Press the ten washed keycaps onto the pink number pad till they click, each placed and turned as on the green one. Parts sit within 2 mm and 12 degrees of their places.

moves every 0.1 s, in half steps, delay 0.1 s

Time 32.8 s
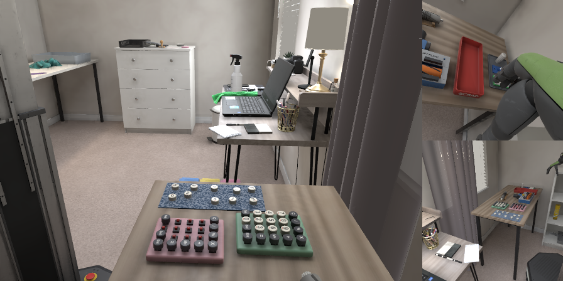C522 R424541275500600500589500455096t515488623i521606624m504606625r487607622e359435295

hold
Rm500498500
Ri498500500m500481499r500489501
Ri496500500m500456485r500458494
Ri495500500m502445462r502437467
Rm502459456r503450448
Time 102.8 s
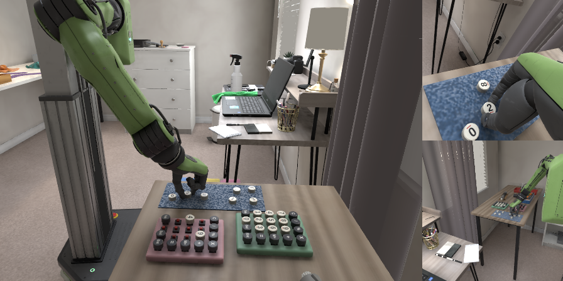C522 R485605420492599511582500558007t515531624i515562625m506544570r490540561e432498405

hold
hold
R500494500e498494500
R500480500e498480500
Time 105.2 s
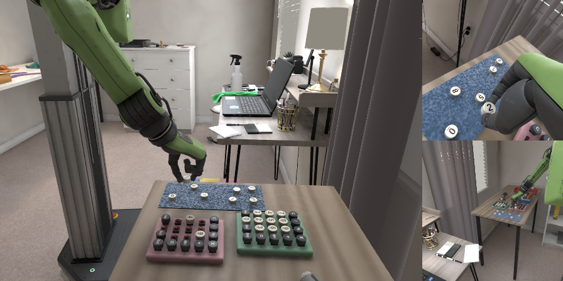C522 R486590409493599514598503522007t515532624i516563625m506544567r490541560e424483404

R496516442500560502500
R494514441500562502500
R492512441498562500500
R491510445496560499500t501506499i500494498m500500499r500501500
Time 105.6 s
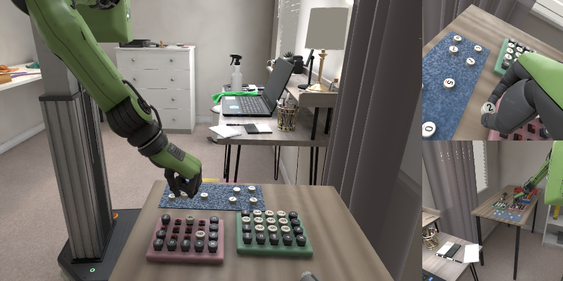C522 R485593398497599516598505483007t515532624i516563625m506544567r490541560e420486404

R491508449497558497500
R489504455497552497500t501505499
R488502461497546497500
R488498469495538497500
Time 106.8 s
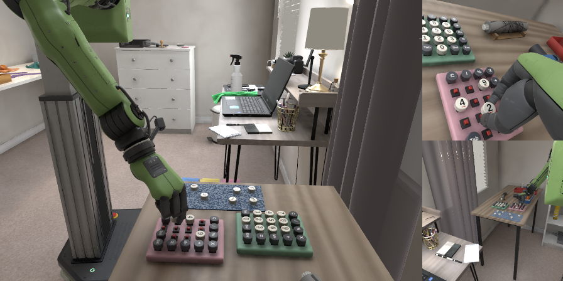C522 R482594381511599509568500426007t516531624i515562625m506544567r490542560e418487404

R500504502e502504500
R500516502e502516500
R500530500e502528500
R500532500e502530500
R502518498e502518500
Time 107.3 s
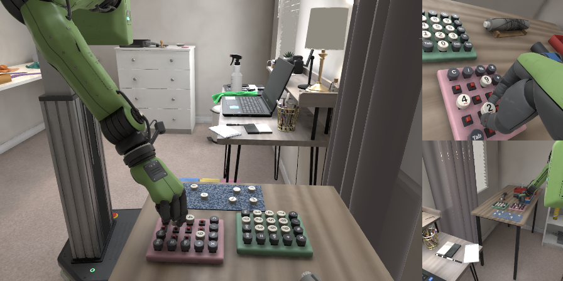C522 R481598381510599509568500426007t516531624i515562625m506544567r490542560e418491404

hold
hold
hold
hold
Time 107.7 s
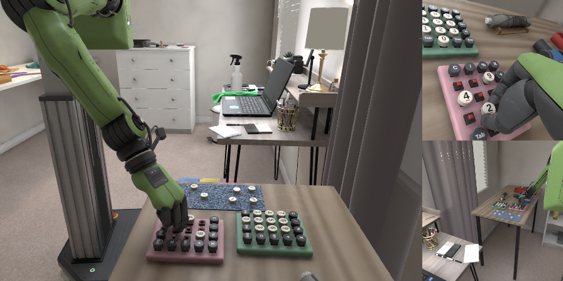C522 R482600381511599509568500426007t516531625i515562625m506544567r490542560e418493404

Rt500504499i501497499
R500500502t500501500i500499500
Rt500499500i500501500
Rt500497500i500502500
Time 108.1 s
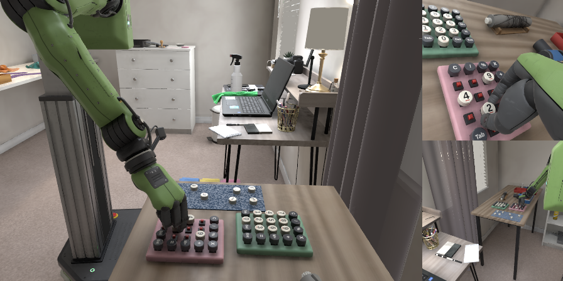C522 R482600381511599509568500426008t515530625i516562625m506544567r490542560e418493404

Rt500496500i500503500
Ri500503500
Rm500500502r500499502
Rt500497500
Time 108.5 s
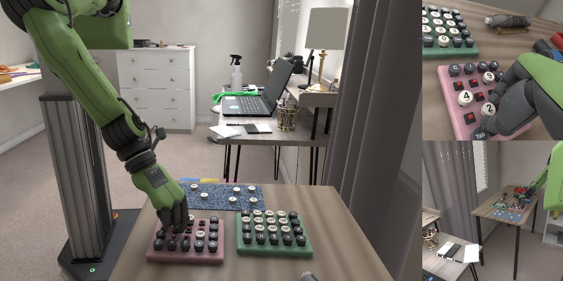C522 R482600381511599509568500426012t515528624i516566625m506544567r490542560e418493404

R500498502498500502500
R500494502487502505500m500500501
R501488504478504508500t500497500
R503480507471504510500t500497500
R503476507469502510500t500496500i499501500
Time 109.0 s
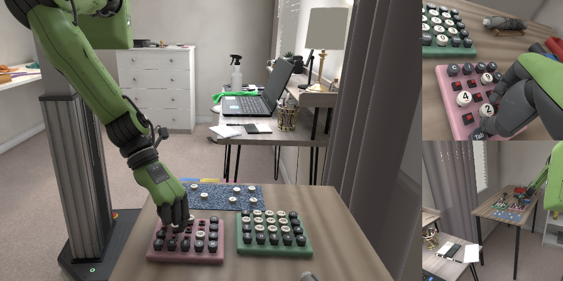C522 R482599381508600500567495426014t515526624i516566625m507544569r490541562e421491404

R503480507476498507500t500499500m500500502r500500502
R506486510482492506500t500501500i500502500m500499503r500500503
R516484520489488506500m500499503r500499503
R528482533491484504500m500500502
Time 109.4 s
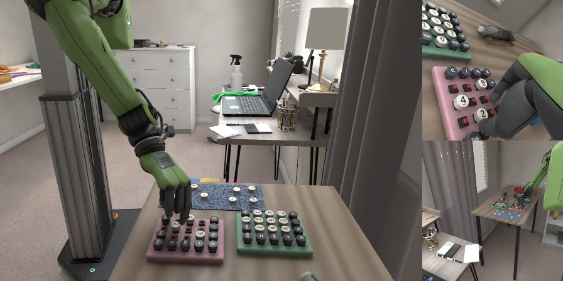C522 R483594382502598481569485429017t515524624i515568625m507543571r490541564e428487405

R538480543495480503500m500500502r500500501
R544476551498478502500r500500501
R547474555500476500500m500501502
R550472560502474500500
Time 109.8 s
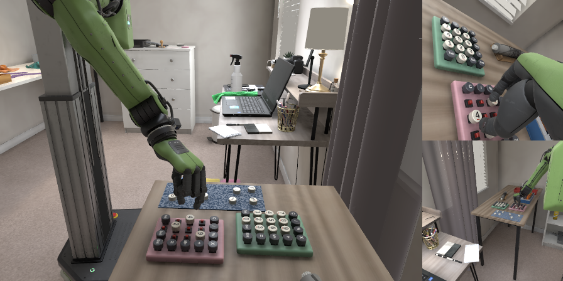C522 R491590392503597478579484441016t515525624i515569625m507543573r490540566e430485405

R554470563502472498500
R555468565504470499500
R552468564507470497500
R550468562509470498500
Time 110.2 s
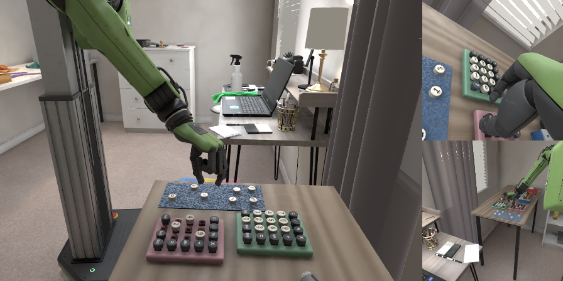C522 R501584404507598481589485456017t515525624i515569625m507544574r490540566e434482405

R549468560509470498500
R545468557508472500500
R540470552508474500500
R535472544508476500500
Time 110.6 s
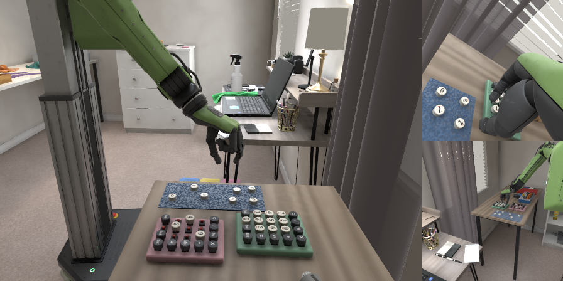C522 R512577417511599488596486476017t515525624i515569625m507544574r490540566e440477407

R527478537508480502500
R519484527506486501500
R512490513
R503496503
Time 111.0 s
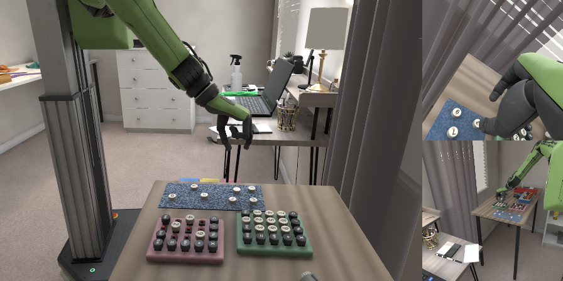C522 R518572426512599495599488490017t515525624i515569625m507544574r490540566e445471409

hold
hold
R500502500
R500510502e500510500
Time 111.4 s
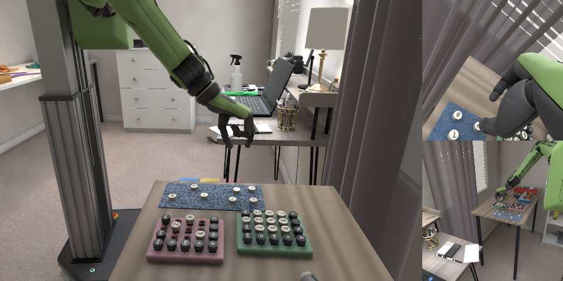C522 R518572426512599496599488490017t515525624i515569625m507544574r490540566e445471409

R500524502e500524500
R500540500e504536501
R502552500e507540504
R502558500e511540504
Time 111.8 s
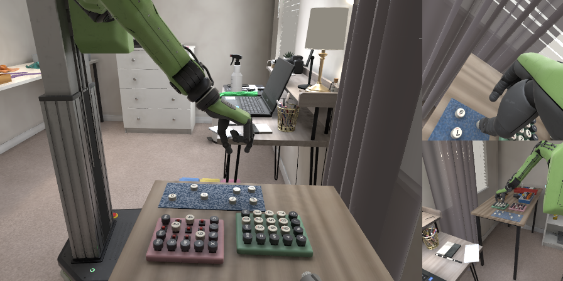C522 R518578426512599496599488490017t515525624i515569625m507544574r490540566e445479409

R502554500e507542504
R502550500e502542500
R502550502e502542500
R503550503e502544500
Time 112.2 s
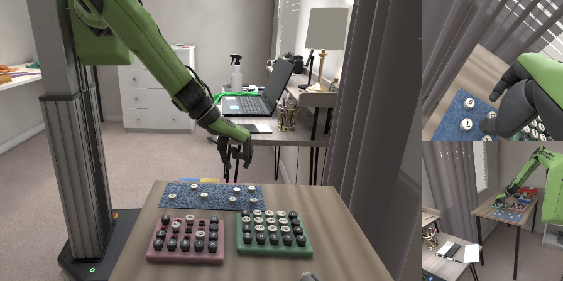C522 R518589425510599496599489490017t515525624i515569625m507544574r490540566e446488410

R504548501e500544500
R504544501e495546497
R502534500e489546496
R502518502e493526496
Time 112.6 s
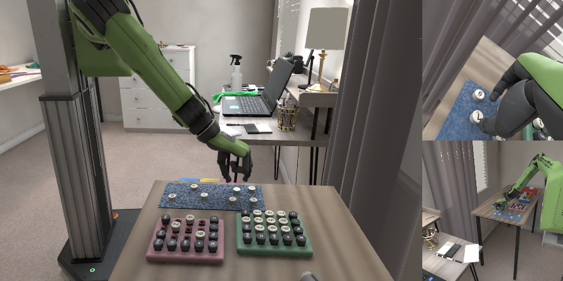C522 R518598426511599496599489490017t515525624i515569625m507544574r490540566e445498409

Re496506499
hold
hold
hold
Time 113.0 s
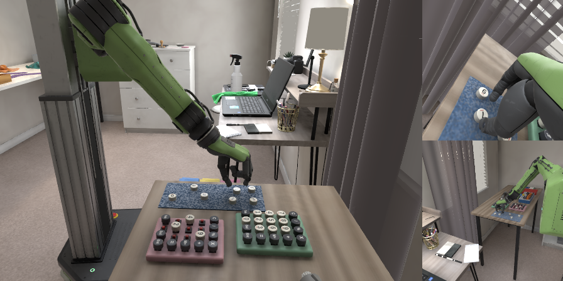C522 R518600426512599495599488490017t515525624i515569625m507544574r490540566e445499409

R498510498503500507500
R500520498503500513500
R502522500503500515500
R504520501503502513500t500504500i500497500
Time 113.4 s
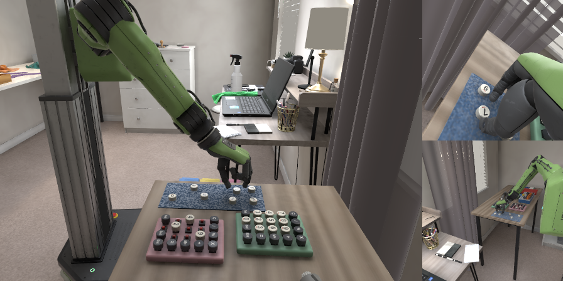C522 R518602425507600497599492490017t515525624i515569625m507544574r490540566e449497411

R502512500504502509500t500505500i500490500
R500506500503500505500i500491500
Rt500504500i500495500
Rt499500500
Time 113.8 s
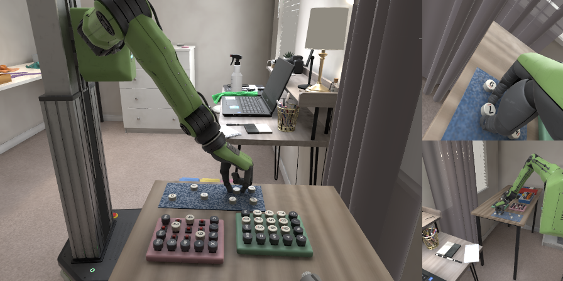C522 R518605426501600500599499489009t515529624i515562626m507544574r490540566e456495415

Rt500504499i501495499m500500499r500500499
Rt500508497i501491497m500500497r500500497
R498498500502500500500t501511497i502489496
R498494500504496499500m500500497r500500497
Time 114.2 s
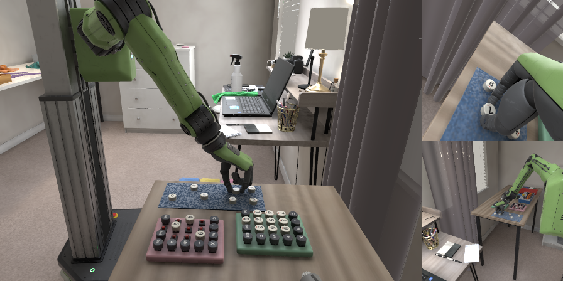C522 R518605426500600500599500489007t515530624i516560625m507544572r490540564e456495414

R500488498507492495500t501511497i502490497m500500497r500500497
R500482498511486494500m500500497
R500480498514478493500m500500497r500500497
R496482501514470493500m500500497r500501497
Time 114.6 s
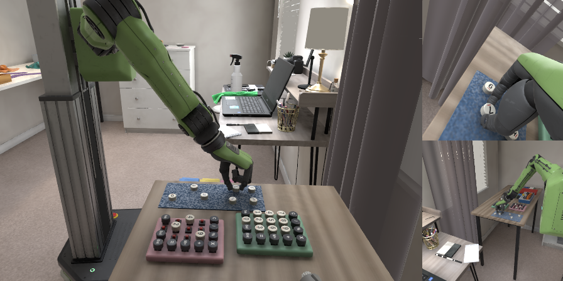C522 R518602426503600507600497497007t515530624i516560625m507544569r490540561e447498410

R491488502511466494500
R487490503509462498500i501489497m500500497r500501498
R480492506506460499500
R476494507504458501500m500500497r500501498
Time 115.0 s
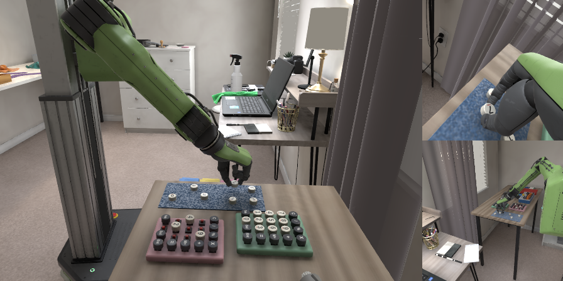C522 R516599426503599515597493523007t515530624i516560625m507544565r490541557e441502408

R474496509502456502500
R472500508500456502500
R474502509498458502500
R474504509496460501500
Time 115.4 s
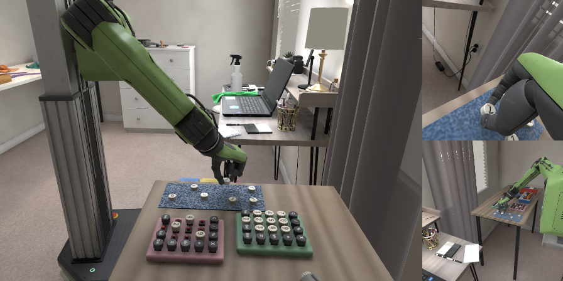C522 R511599428498599516587494549007t515530624i516560626m507544563r490542556e442501408

R476508507494462499500
R478512508492466498500
R482514506490470498500
R487518503487478495500
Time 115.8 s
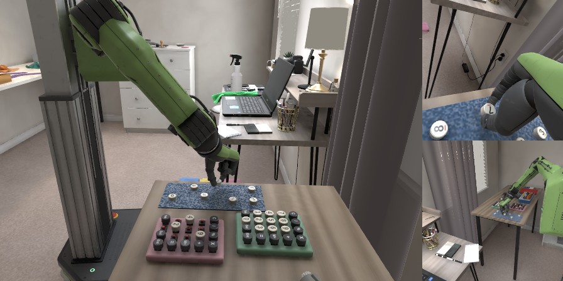C522 R505600429495599511569496572007t515530624i516560626m507544563r490542556e446500409

R493518503487486493500
R498514502489492494500
R498510502493494494500
R500504502
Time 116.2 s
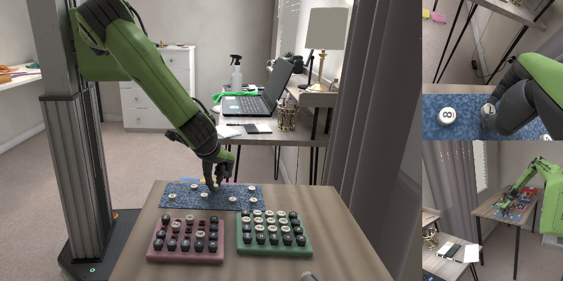C522 R504604429499600501559500580007t515530624i516560626m507544563r490542556e448500410

R500500502498500498500
R500500500
R500500500
Rt501508498i501492497m500501500r500501500
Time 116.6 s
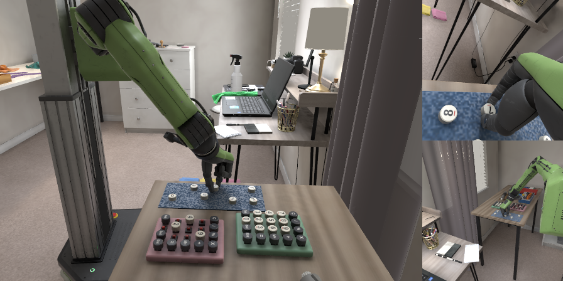C522 R504605429500600500559500581007t515530624i516560626m507544563r490542556e448500410

Rt500503499i500497499
Rt500499500i500501500m500499500r500499500
Rt500498500i500502500m500499500r500499500
Rt500497500i500503500
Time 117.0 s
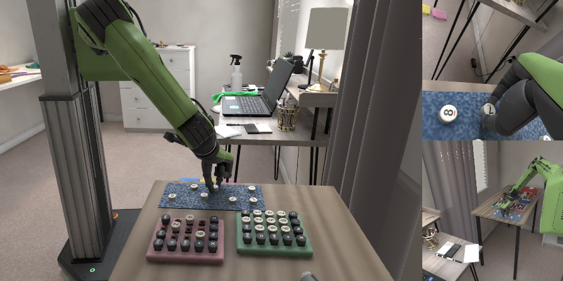C522 R504605429500600500559500581009t515529624i515561625m507545563r490543556e448500410

Rt500496500i499504500
Rt500496500i499507500m500500505r500499504
Rt500499500m500500504r500498506
Rm499500508r500498506
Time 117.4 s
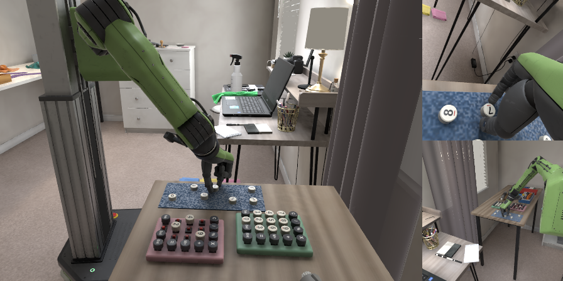C522 R504605429500600500559500581016t515525624i515567625m507544566r490541558e448500410

Rr500500506
Rm499500505
R500494500503500503500m500500502
R500488498507498506500m500500502r500500501
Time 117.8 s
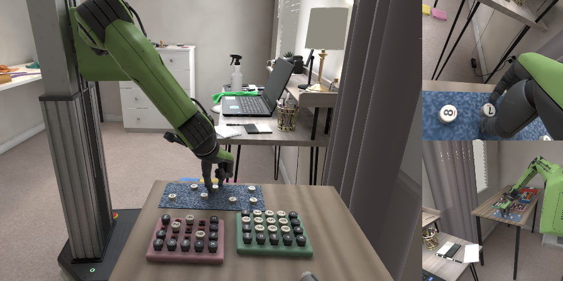C522 R504605430500600500559500581016t515525624i515570626m506543572r490540565e448499410

R502482498509498506500i500499500
R502480498511500504500r500500501
R504482499510504500500
R510486502507508497500
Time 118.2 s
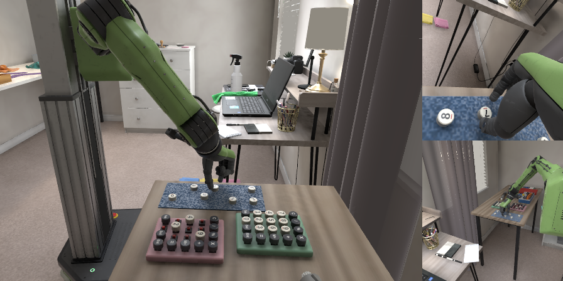C522 R504601429497600507559496581016t515525624i515569626m506543574r490540566e447499410

R523490509500514490500
R535494516493520484500
R541498519486528481500
R539502521480532477500
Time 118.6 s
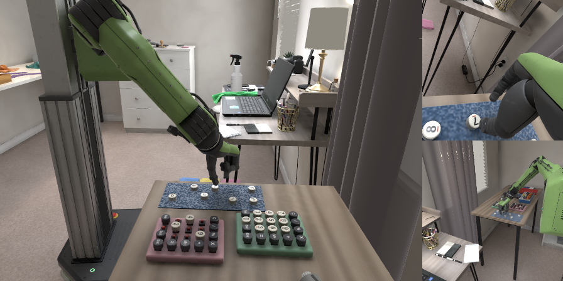C522 R510599432506600505568493573016t515525624i515569626m506543574r490541566e444499409

R531502519476534478500
R517500514472536480500
R499502506469536483500
R480500500468536487500
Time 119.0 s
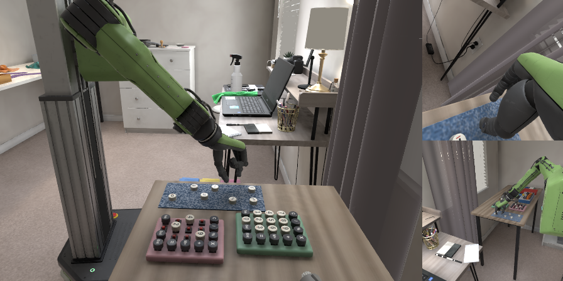C522 R516599434519597483583493555016t515525624i515569626m506543574r490541566e441501408

R465502492469536491500
R456502486473534494500
R454502484478528497500
R458504485484520501500
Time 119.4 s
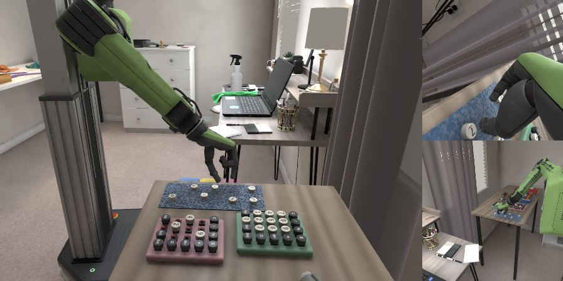C522 R508599432517589459594497533016t515525624i515569626m506543574r490541566e438505406

R475502491491512502500
hold
R500500500500500500500
hold
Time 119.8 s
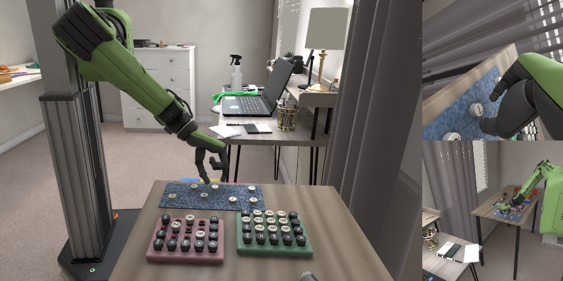C522 R503600430514587453597499526016t515525624i515569626m506543574r490541566e438505406

hold
R498510500505500503500
R498520498509500504500
R499522496511498504500
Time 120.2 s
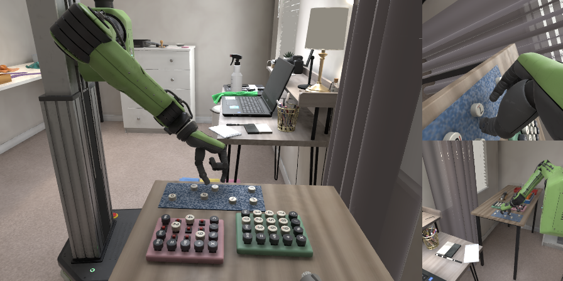C522 R503601430513588455596499526016t515525624i515569626m506543574r490541566e437506406

R500518498511498504500t500503501i500495500
R500510500507500504500t500509501i500494500
R500504500504500501500t500504500i501494500
Rt500505500i501494500
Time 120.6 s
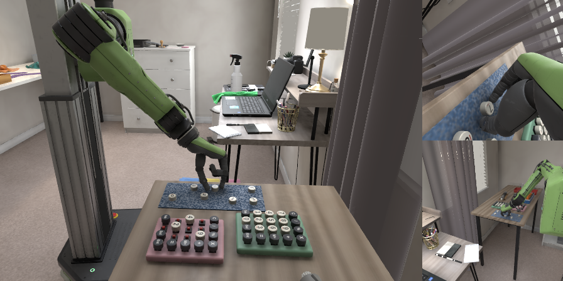C522 R503605430511591461596500527009t515530625i515565626m506543574r490541566e438506406

Rt501504499i501495499
Rt501508498i501492498m500500499r500500498
Rt501512496i502488496m500500497r500500497
R500500500
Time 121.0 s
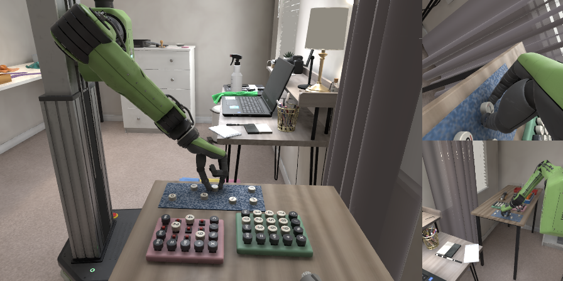C522 R503605430511591461596500527006t515532625i515563626m506543574r490541566e437506406

R500496502496498499500t501511497i502487496m500500497r500500497
R500490502490496498500t501510498i501490497m500500497r500500497
R502482502486492497500t501506499i501493498m500500497
R508480502484488497500t501505499i501495499m500500497r500500497
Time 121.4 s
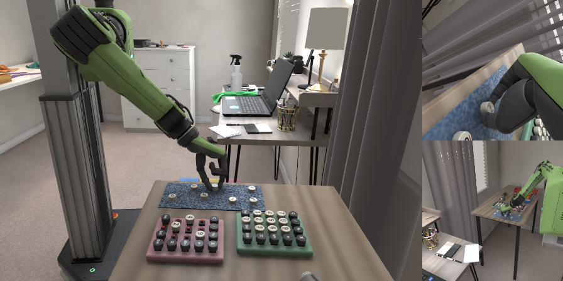C522 R503603430513589457596500529006t515532624i516562625m506544569r490541561e436507406

R526484493487478495500t501506498m500500497r500501498
R545490483493466496500
R555498471498456498500i500493498
R556500461500450500500t500507498i500492497m500501500
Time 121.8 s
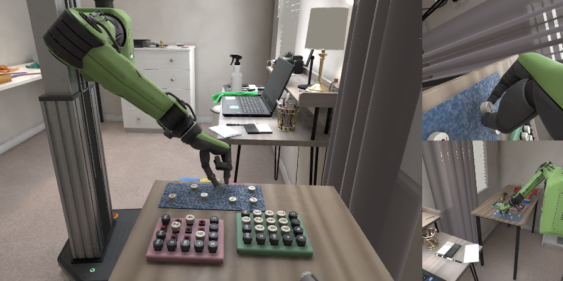C522 R510600427524585454588500548006t515532624i516563626m506544566r490541559e433508405

R543500454502446502500t501508498i501491497m500501499r500501499
R527496449503444503500t501510497i502490497m500501498r500501498
R508492442505442505500t501511497
R491486439505442505500t501512497i501489497m500500498r500501498
